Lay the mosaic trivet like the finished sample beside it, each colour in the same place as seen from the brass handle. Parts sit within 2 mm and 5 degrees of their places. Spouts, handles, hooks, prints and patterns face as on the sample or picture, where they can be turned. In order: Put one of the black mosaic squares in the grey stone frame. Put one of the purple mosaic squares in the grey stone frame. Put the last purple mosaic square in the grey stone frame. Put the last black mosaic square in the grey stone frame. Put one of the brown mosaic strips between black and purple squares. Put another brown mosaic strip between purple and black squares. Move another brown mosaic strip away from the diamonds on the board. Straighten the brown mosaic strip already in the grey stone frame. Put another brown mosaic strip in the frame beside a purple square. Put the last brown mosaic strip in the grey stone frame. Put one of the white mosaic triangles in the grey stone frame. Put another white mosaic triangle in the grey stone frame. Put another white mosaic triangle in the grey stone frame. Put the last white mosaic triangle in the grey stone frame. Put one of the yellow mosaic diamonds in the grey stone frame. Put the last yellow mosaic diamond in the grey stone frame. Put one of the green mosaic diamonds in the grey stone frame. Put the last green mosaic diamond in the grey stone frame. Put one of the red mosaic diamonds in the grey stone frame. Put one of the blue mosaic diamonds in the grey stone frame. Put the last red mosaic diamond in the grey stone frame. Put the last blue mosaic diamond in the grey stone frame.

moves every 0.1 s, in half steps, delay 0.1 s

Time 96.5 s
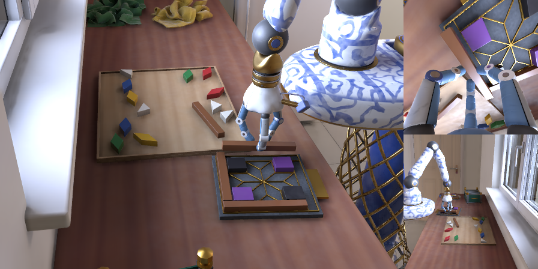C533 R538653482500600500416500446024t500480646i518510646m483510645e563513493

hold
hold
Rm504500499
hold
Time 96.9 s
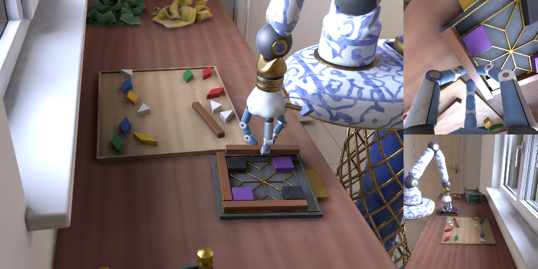C533 R539654482500600500416500445024t500480646i518510646m483510645e562514492

R500500500500498500500
R502504499i493496497m505497498
R503510501
R501514502
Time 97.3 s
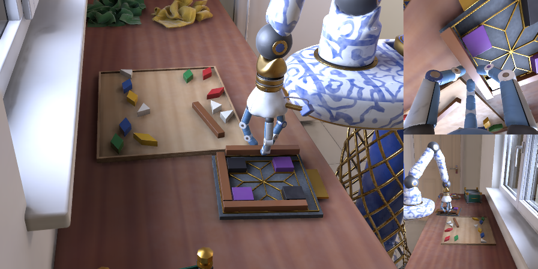C533 R539654482500600500417500445025t500481646i518510646m483510646e562514492

R501516502
R500516500
R499514498
R500508500
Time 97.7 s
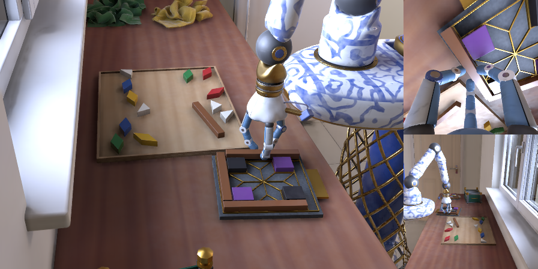C533 R539657482500600500417500445024t500481646i518511646m483509646e559516491

R500504500m504500498
hold
hold
hold
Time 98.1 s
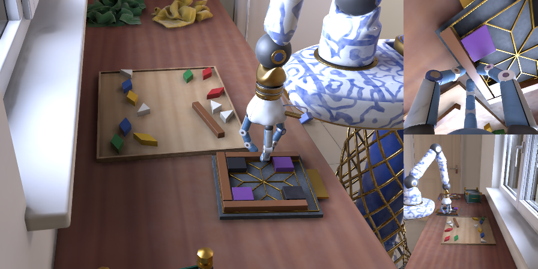C533 R539659482500600500417500445024t500481646i518511646m483509645e558517490

Rt500502499i497498499m502500500
Rt500499500i500499500m500499500
Ri501500500m499500500
Rt500498500i501501500m499501500
Rt500498500i502501500m498502500
Rt500497500i502502500m497502500
Rt500491500i506503500m494504500
Ri505503500m494504501
Rt500495500
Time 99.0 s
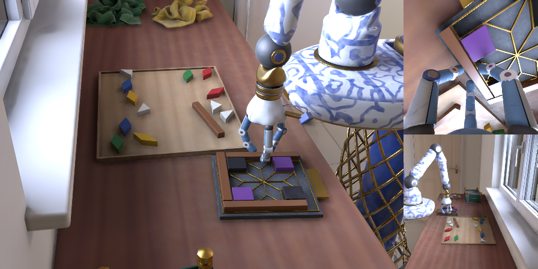C533 R539659482500600500417500445033t500475646i522513646m479511645e558517490

Rm497502501
R500494500
R500482500
R496472508
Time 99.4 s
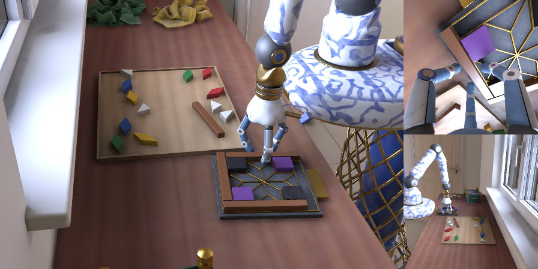C533 R539658482500600500417500445043t500470646i526515646m475514646e558517491

R488468519500502500500m500501500
R470470536500504500500
R451474560500508500500
R438480577500510500500
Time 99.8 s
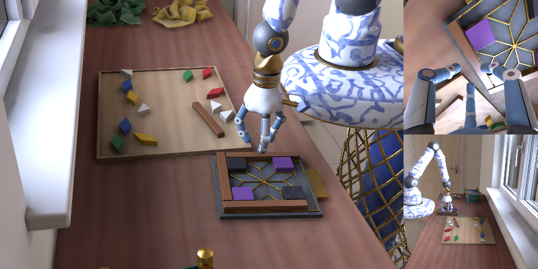C533 R536652485500600500416500446043t500470646i526515646m475515646e561512495

R433488585500510500500
R431496586502510499500
R431502586502512499500
R432508583501512502500
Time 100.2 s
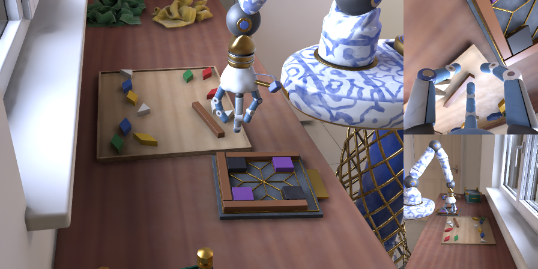C533 R525650500500600499413500451044t500470646i526515646m475515646e553511506

R436512582501510502500
R446518570501508502500
R460522550501506502500
R476520530
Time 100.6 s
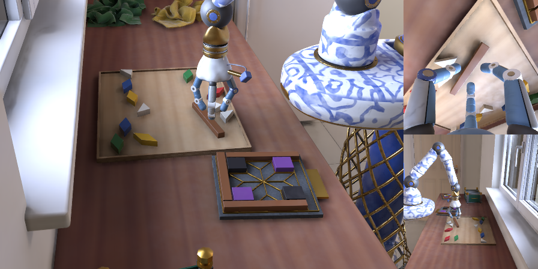C533 R510652519500600499409500459044t500470646i526515646m475515646e543515515

R489512512
R497504503
hold
R500500500500502500500
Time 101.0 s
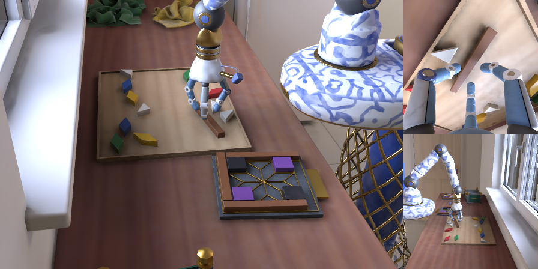C533 R507655522500600500408500460044t500470646i526515646m475515646e539517517

hold
hold
R502514499t500505500i495497500m504497500
R501528497t500510500i491495500m509494500
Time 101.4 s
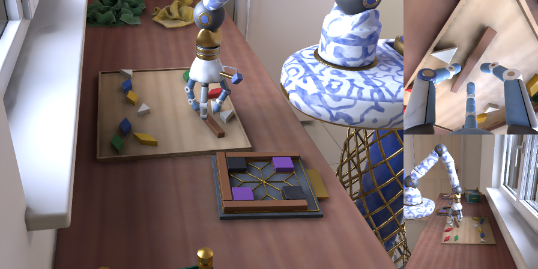C533 R507655522500600500408500461044t500470646i526515646m475515646e539518517

R499526498t500502500i498499500m501499500
R500514500t500504499i494497498m506497498
Rt500503500i497498500m503499500
R502502499
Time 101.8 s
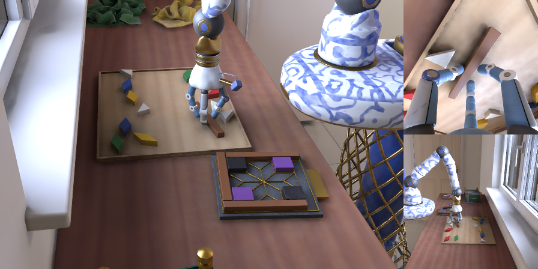C533 R507660522500600500408500461032t500476646i520512646m479512646e536521518

Rt500498501i497498501m503498501
R500500500t500501499i498499499m502498499
Rt500505498i494497497m506496497
Ri496497497m504497497
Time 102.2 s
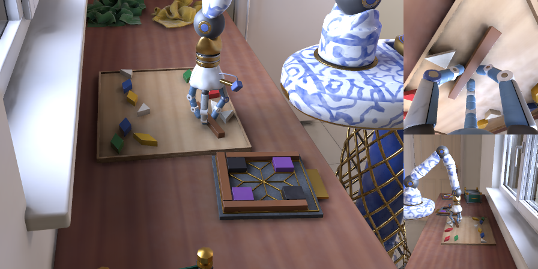C533 R507660522500600500408500461026t500477647i517510647m483510647e535521518

Rt500507498i495496498m505497498
Rt500506498m505497498
R500498500t500505498
R500488500i495496498
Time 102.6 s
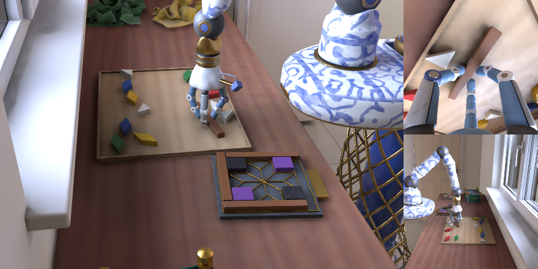C533 R507660522500600500408500461023t500479646i516510646m484510646e535521518

R502476499500498500500e521486486
R505470496500494500500e524482485
R507474491500490500500e524482489
R514480485500480500500e521484495
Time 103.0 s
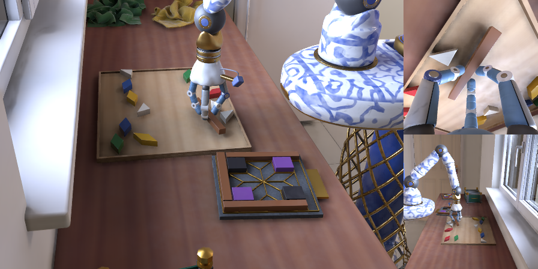C533 R507656522500600500409500459023t500479646i515510646m485510646e539518516

R521486476502470499500e521486493
R525488470502462499500e521486493
R525490468500460500500e518488491
R525492470500462500500e516488492
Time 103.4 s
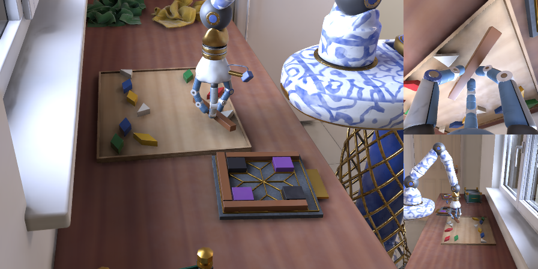C533 R511653517500600500419500442023t500479646i515510646m485510646e543515515

R527494469500462500500m503496498e516490492
R527494467500462500500
R525494468500462500500
R527494469500462500500
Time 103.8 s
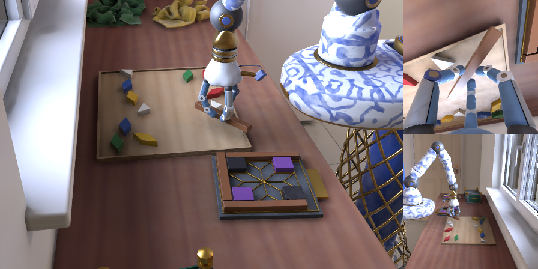C533 R516651511500600500438500422023t500479646i515510646m485510646e547513513

R527496469499462498500
R525496468499462498500
R525496468500460500500
R527496469500460500500
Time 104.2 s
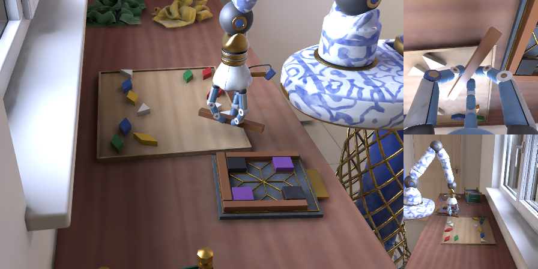C533 R522650504500600500462500407023t500478646i515510646m485509646e550511511

R527498469500462500500
R525498470500462500500
R527498467500462500500
R527496469500462500500
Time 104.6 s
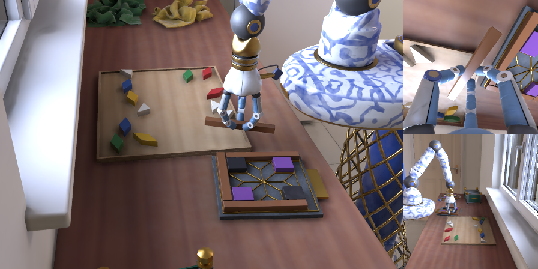C533 R527650498500600500487500401023t500478646i515510646m485509646e553510508

R527498469500462500500
R525498470500462500500
R525498470500462500500i496495497
R527498467500462500500
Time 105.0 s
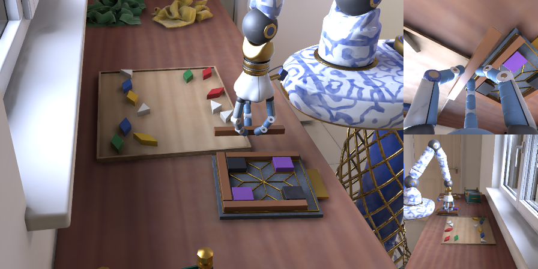C533 R533649491500600500518500402023t500478646i515510646m485509646e556510506

R527500467500462500500
R525500468500462500500
R525500470497462499500
R527500469497462499500
